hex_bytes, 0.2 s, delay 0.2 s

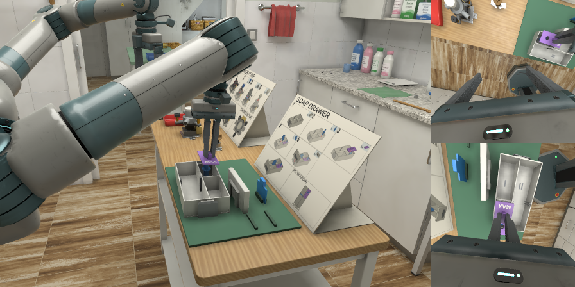R -14 442 966, -8 100 -6, -97 -9 -21, 11. L -221 262 1138, 0 100 0, 60 0 -80, 128. Camera 565, 1 39 92, 100 -1 0

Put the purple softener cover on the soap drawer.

7FC8057FF800800800FF1800800800800800800000
